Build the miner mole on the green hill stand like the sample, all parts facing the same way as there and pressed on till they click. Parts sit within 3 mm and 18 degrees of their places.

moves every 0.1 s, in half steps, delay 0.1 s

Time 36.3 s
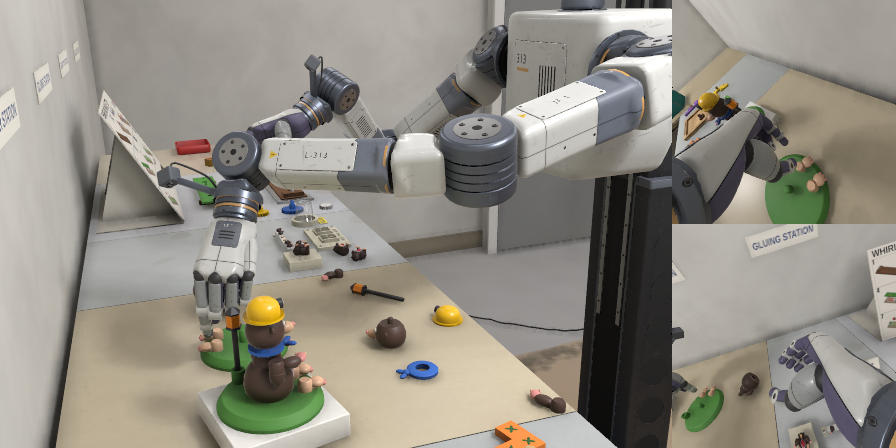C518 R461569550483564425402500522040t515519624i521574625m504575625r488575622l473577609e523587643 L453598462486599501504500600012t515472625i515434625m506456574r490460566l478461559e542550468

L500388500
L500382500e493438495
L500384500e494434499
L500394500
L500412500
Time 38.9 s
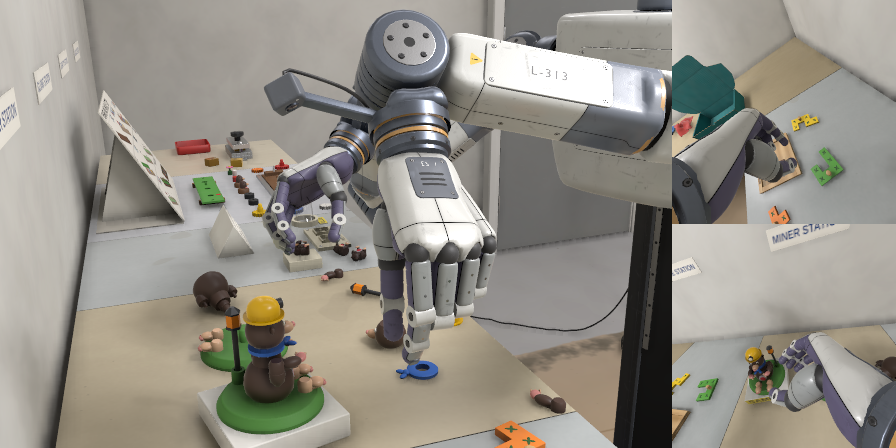C518 R488569458510564424401500487040t515519624i521574625m504575625r488575622l473577609e515587565 L510561372487599496471500596011t515472625i515434625m506456574r490460566l478461559e591531406

hold
hold
hold
hold
hold
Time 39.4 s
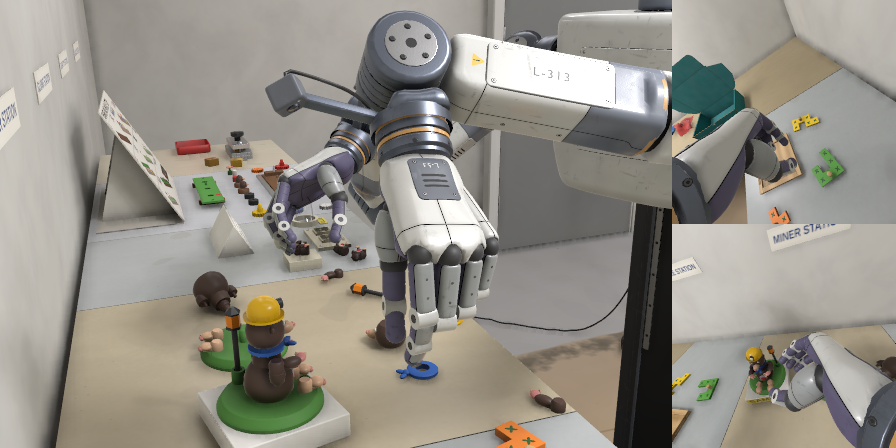C518 R488569457510564424401500487040t515519624i521574625m504575625r488575622l473577609e515587565 L511561371487599496470500595011t515472625i515434625m506456574r490460566l478461559e591531405

Ri500501500
Rt500497501i500505501m500496498r500499499
Rt500487502i498515502m500481487r500486494l501495499
Rt500477500i496525500m501473471r501470477l503477491
Rt500474498i495524498m502475456r502467457l506463470
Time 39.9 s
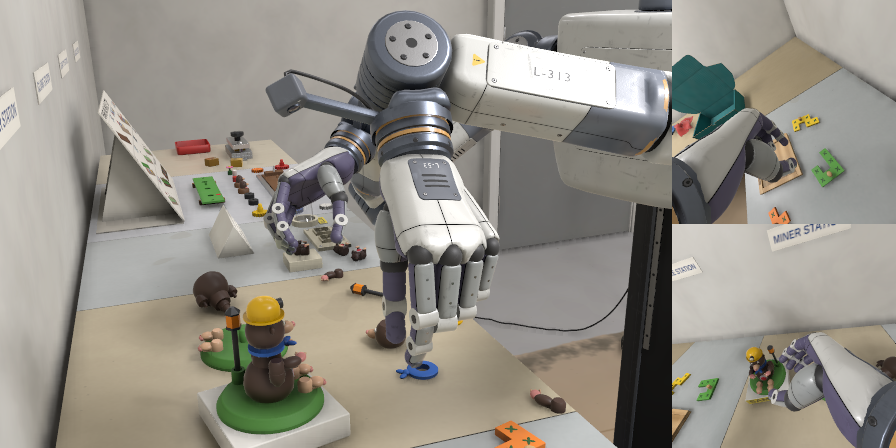C518 R488569457510564424401500487044t515515626i521580627m504568621r488572620l473576609e515587565 L511561371487599496470500595011t515472625i515434625m506456574r490460566l478461559e591531405

Rt500480497i496517497m502487467r504481454l505470457
Rm501496480r502494472l504487462
Ri499503499m500500492r500500489l501498482
Rm500500496r500500495l501500494
Rl500500497
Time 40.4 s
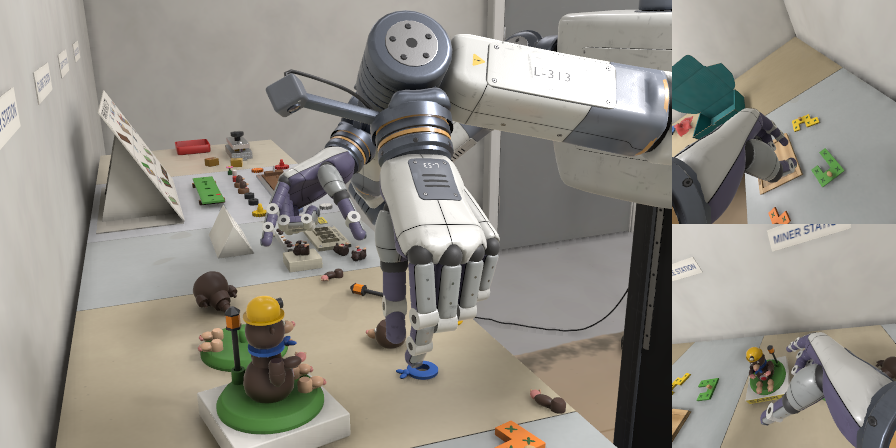C518 R489569457510564424401500487071t515488623i515606624m506543576r490540570l479539563e515587565 L511561371487599496470500595011t515472625i515434625m506456574r490460566l478461559e591531405

R500498500t500508502i500491502l500501497 L500498500
R495490505508498501500t500517502i500488502 L499486506499506504500
R490480512517494503500t500516501i500488501 L500470512497512509500
R481482519529490505500t500511500i500488500 L500466522496520515500
R477494522535488506500t500509500i500489500 L499474531497526519500
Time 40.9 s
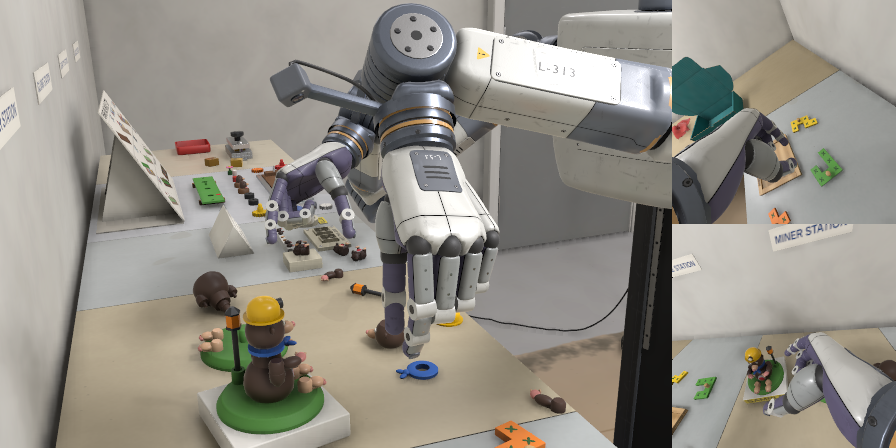C518 R488568458510568427401500486052t515502625i515594626m506543574r490540566l479539560e513584564 L510559372484599496474500597011t515472625i515434625m506456574r490460566l478461559e593530404

R472506527540486508500t500512500i500488500 L499484541497532521500
R470514529540486508500t500512500i500489500 L497490543498534523500
R467518534540486508500t500510500i500488500 L496492547500534522500
R467522536540486510500t500509500i500488500 L496492549502532524500
R464526538540486512500t500508500i500495500 L496494551502532524500
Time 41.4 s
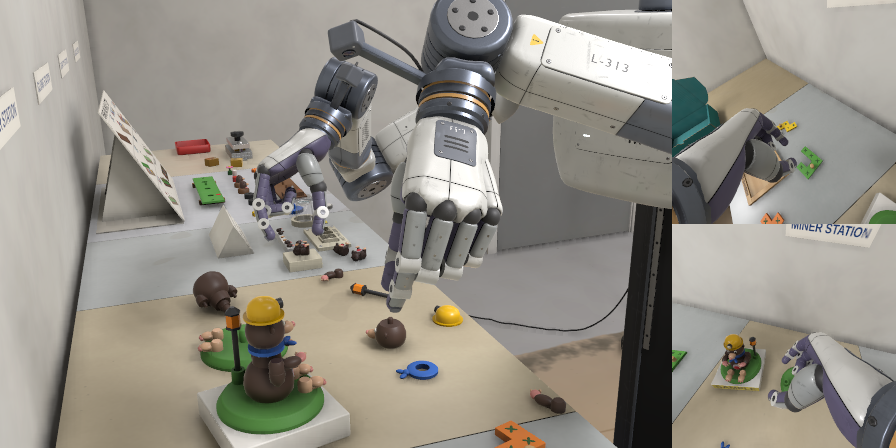C518 R481570465512588453403500475028t515517625i515576626m506543574r490540566l479539560e505574564 L509554381467594499499500600011t515472625i515434625m506456574r490460566l478461559e604535396

R465528536538486512500t500503500i500496500 L496496549504532524500e545520478
R464530538539486514500 L496498549504532522500e538522484
R464532538539486514500t500504499i500492499m500500499r500500499l500500499 L496498549506532521500e536524486
R464534540537486516500t500502500i499499500m500501500l501500500 L494500548508534523500e537530488
R464534540537488516500m500501500 L493500544510534523500
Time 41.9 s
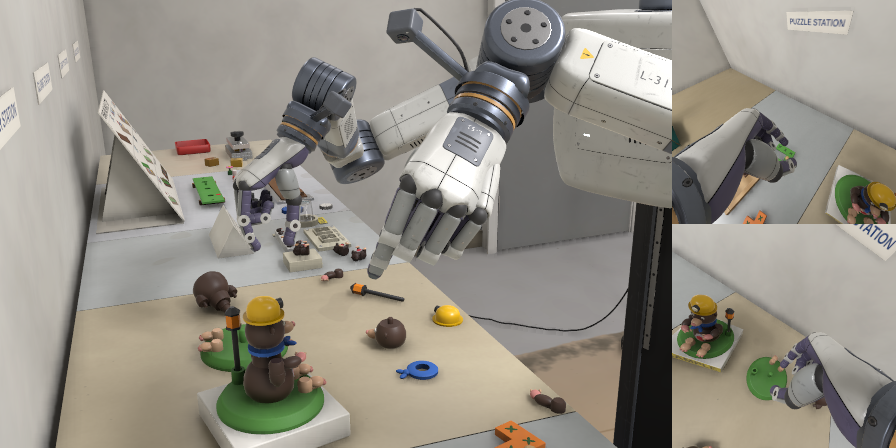C518 R472577476506599486407500463017t515523625i516568626m506543574r490540566l479539560e502566566 L508553394451586513525500597011t515472625i515434625m506456574r490460566l478461559e613541392

R466534538537486516500m500500501 L494500539509532521500
R466534538537486518500 L496500537509532521500
R466536538535486519500 L497500533511532520500
R468538538536486521500 L496502527513532520500
R469536535534486521500 L497500519513532520500
